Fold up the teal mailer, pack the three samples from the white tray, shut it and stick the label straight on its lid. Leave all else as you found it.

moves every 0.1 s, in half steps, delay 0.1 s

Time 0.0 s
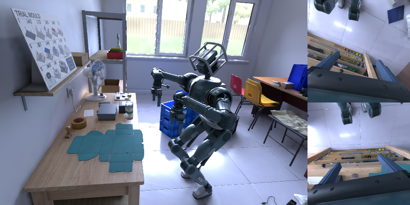C523 R513634579500600500530500405110e512591653 L546648506501600500530500405110e603602458

hold
R500496500 L500496500
R500484500e500484500 L500484500e500484500
R500468500e500466500 L500468500e500466500
R500454500e500454500 L500454500e500456500
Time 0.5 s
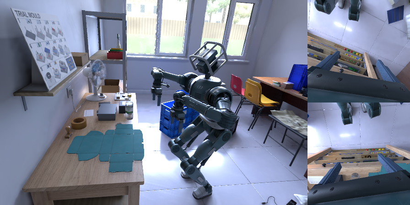C523 R513632579500600500530500405110e512590653 L546646506501600500530500405110e603601458

R500446500e501452499 L500446500e499452501
R500452500e501458499 L500454500e499458501
R500462500e500464500 L500462500e500466500
R500466500e500466500 L500466500e500466500
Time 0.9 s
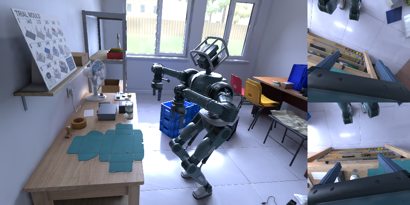C523 R513621579500600500530500405110e512580653 L546636506501600500530500405110e603592458

R500468500e500466500 L500466500e500466500
R500466500e500466500 L500466500e500466500
R500468500e500466500 L500468500e500466500
R500468500e500468500 L500468500e500466500
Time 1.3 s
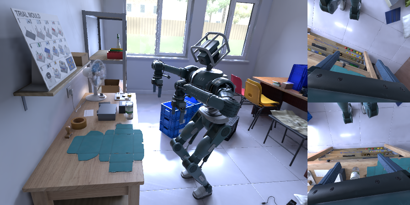C523 R513614579500600500530500405110e512573653 L546628506501600500530500405110e602585458

R500470500e500468500 L500468500e500468500
R500474500e499470501 L500472500e500470500
R500484500e499478501 L500484500e501476499
L500496500
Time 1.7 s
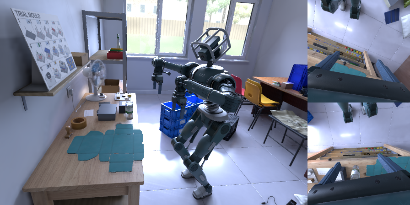C523 R513608579500600500530500405110e512566653 L546622506501600500530500405110e602578458

hold
hold
hold
hold
B501501500
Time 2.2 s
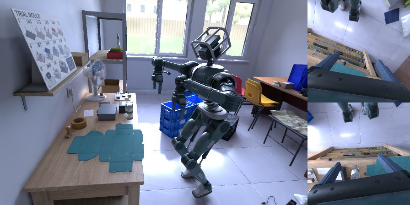C523 R513608579500600500530500405110e512565653 L546622506501600500530500405110e603576458

B502504499
B504507498
B507511496
B510514495
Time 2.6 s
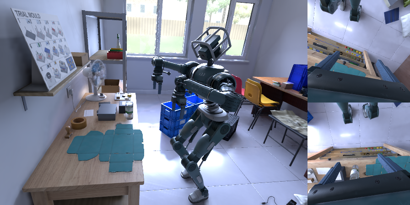C523 R512608578500600500530500405110e512565651 L545622505501600500530500405110e602576456

B512517494
B513520494
B515523493
B517527491
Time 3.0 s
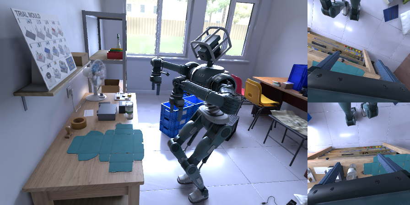C523 R509608570500600500528500404110e510565645 L541622497501600500528500404110e597576449

B519529490
B520531490
B522532490
B523534489
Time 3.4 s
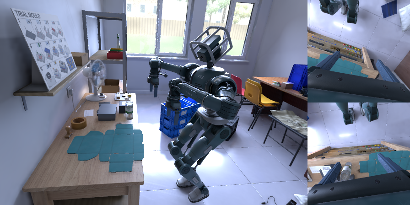C523 R505608559500600500526500403110e508565634 L534622485501600500525500403110e589576435

B524537488
B525538488
B525538488
B526539487
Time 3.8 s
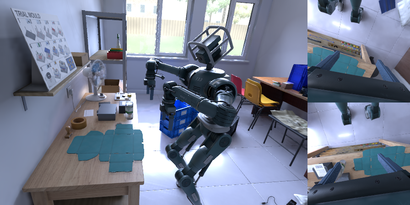C523 R499608544500600500522500402110e505565620 L525622470501600500522500402110e579576419

B526540487
B526540487
B526540487
B526539487
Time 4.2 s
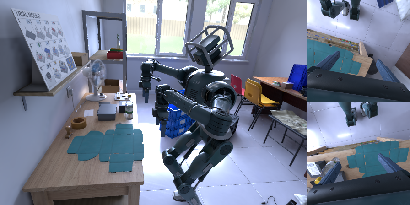C523 R491608530500600500518500402110e500565605 L515622454501600500518500402110e567576401

B526538487
B525537488
B524537488
B523535489
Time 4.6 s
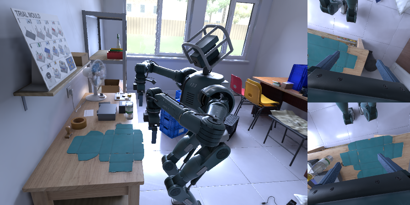C523 R483608516500600500515500401110e495565591 L505622439501600500514500401110e554576384

B522533489
B520530490
B518528491
B517526492
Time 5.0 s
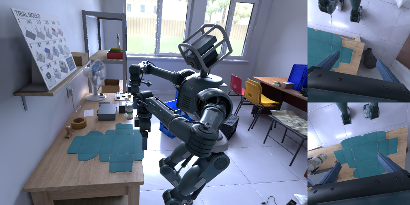C523 R477608504500600500512500401110e491565578 L495622427501600500511500401110e543576370

B515523493
B513519494
B511516495
B509513495
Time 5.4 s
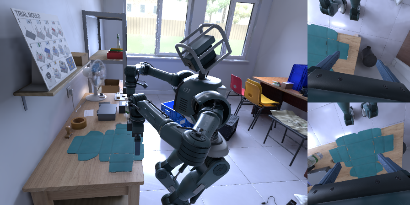C523 R472608496500600500510500400110e487565570 L489622419501600500509500400110e535576360

B506511496
B504507498
hold
hold
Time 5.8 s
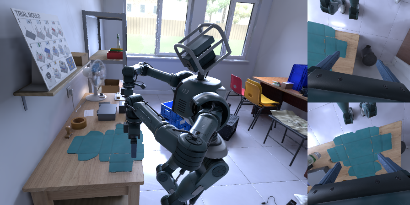C523 R470608493500600500509500400110e485565566 L486622415501600500508500400110e531576356

hold
hold
hold
R491526524500500500486 L485518527500500500486
R482552551500500500473 L470534555500500500473
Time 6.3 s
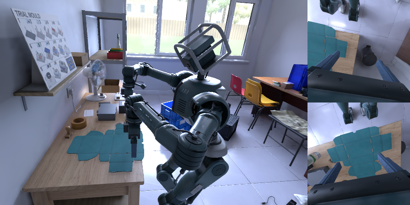C523 R470608493500600500509500400110e485565566 L486622415501600500509500400110e531576356

R476566563 L462542566
R478566561500498500469 L462542566500498500468
R479564560 L464544565
R478564561500500500473 L464542565500498503473
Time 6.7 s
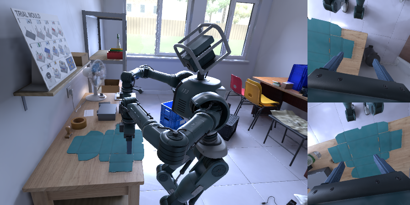C523 R465620505500600500509500400082e489572576 L479630428501600500509500400083e518579364

R478564561500500500500 L465542566
R478564559500498500478 L465542566500500500477e452512554
R478564559 L464542565500500500500
R476564560500500500484 L462542563501500501483
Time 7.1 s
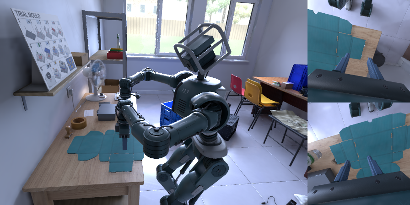C523 R460634518500600500510500401047e494579585 L472639442501600500510500400048e507583375

R479568557500500500500 L468548560501500501500
R483576550500500500496 L469558553501500501496
R488586530e510524510 L481574534
R495588514 L491582516
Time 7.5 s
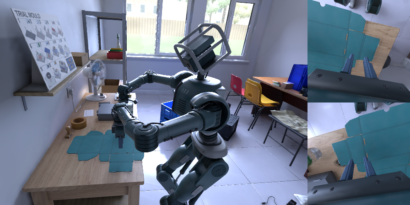C523 R456649530500600500510500401030e499585590 L464650455501600500510500400030e499588388

R499556501 L497556503
hold
L501500499
hold
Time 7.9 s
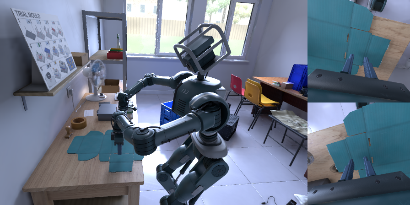C523 R455661531500600500510500401030e499589590 L463662457500600500510500400030e498594391

R500502500 L500504500
R501522501 L503522500499498501500
R501540501 L508544500
R503544500500498500500 L508552500e502518507
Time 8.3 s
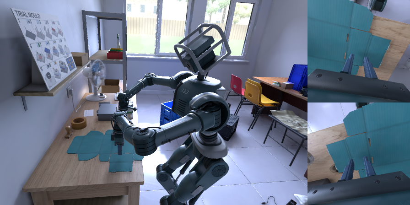C523 R455661531500600500510500401030e499590590 L463662457500600500510500401030e498595391

R500536500 L507546501
R500530500 L503534500500500500500
R501524499 L500526500
L499514501
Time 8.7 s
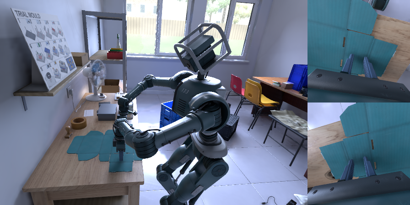C523 R455671532500600500511500401030e498593588 L465673457500600500511500401030e499599392

R500506500
hold
hold
R499504477 L501506479
R502504455 L500506456
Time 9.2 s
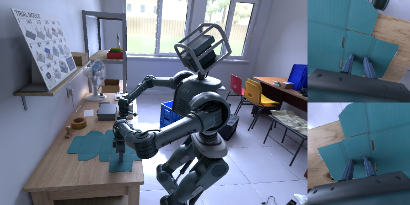C523 R456672531500600500511500401030e498593588 L465673457500600500511500401030e499599392

R501504441 L500506439
R504504443 L501506441
R502504463 L503506462
L501506484
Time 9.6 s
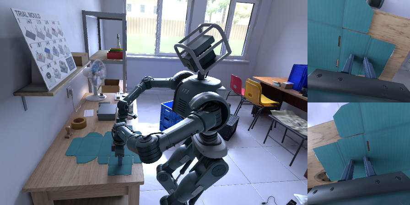C523 R456672522500600500511500401030e494595582 L465673447500600500511500401029e503599384

hold
hold
R500504483 L502504480
R499504469 L503504467500498500500
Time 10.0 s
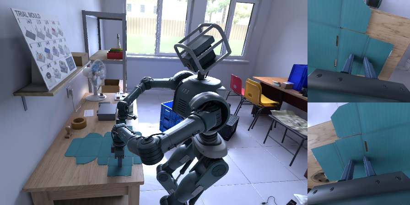C523 R456672520500600500511500401029e493595581 L465673446500600500511500401029e504599383

R499506475 L502504472
hold
hold
hold
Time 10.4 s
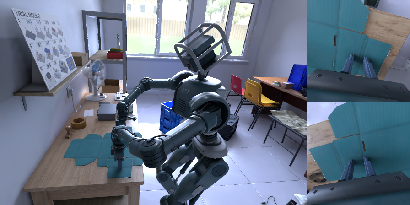C523 R456672515500600500511500401030e491596578 L466673441499600501512501401029e506598380

R499476507500498500503 L501478496499500499503
R499450516499498499514 L503454491499502499514e501472487
R495452537497498500500 L502454483501504501500e508472480
R497480558494496500515 L505476472504506501517e519484471
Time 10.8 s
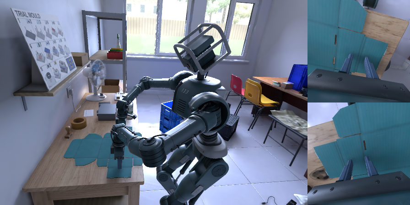C523 R456667517500600500512500401041e492593580 L466669440500600500511500401039e506596379

R496498568494494500500 L503494465506508500500e526492467
R498504569493494499516 L505502463506510500516
R498506569493494499500 L505508463506510500500
R498510567496494499505 L505514466506508500505
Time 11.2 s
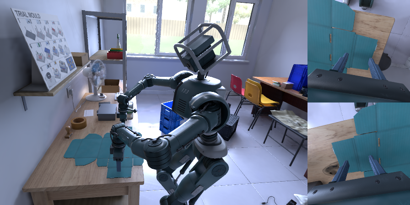C523 R455665530500600496516496401064e499591590 L467666433499600503505503400065e511593372

R497522547497496500500 L504524476
R499536521 L501534487501502501500
R500538508 L498536496
R501530501 L500528500
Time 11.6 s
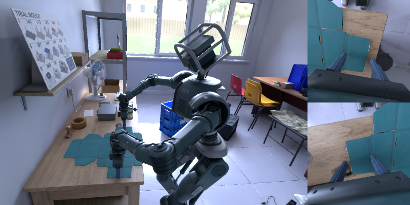C523 R455669540501600493518493402069e504592595 L468671428499600506501506400070e515595369

R500516500 L500516500
hold
hold
R501508493 L500506508
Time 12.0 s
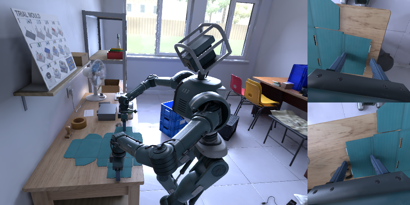C523 R455672540500600494518494402069e504593594 L468674428499600506501506400070e514596370

R501504487 L500504514501500499500
R502504483 L499502518
R502504480 L499502521
R502502483
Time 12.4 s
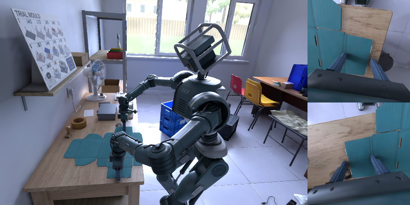C523 R455672539501600495518495402071e503593594 L467674430499600505501505400070e513597371

R503500489496498502500 L499500507503500503500
R501498493495500514500 L499498504502500516500
R501494493494502530500 L499494504499498530500
R501490490491504536500 L500490506501496537500
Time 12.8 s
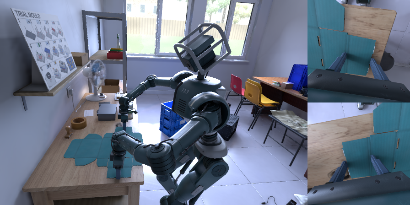C523 R455672538497600494519495402070e504593594 L467674431495600505501505400071e514597370

R501488490488504536500 L500488508502496538500e525498477
R500484489485506536500 L499486510507494537500e526502478
R498480487482508533500 L495480511511492535500e528506479
R498474484479510525500 L496474513515492528500e528504479
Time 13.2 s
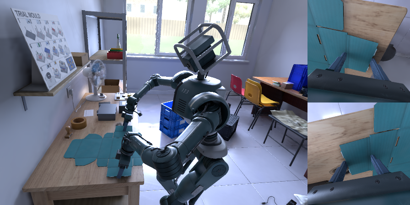C523 R455670538471595489516494402071e512593601 L467671431469595504504505400071e519597366

R500470483478510515500 L496470516520492519500
R501466482476506505500 L498466517523494511500
R501462482476504499500 L498462517523496505500
R501458479477502498500 L499458518523498502500
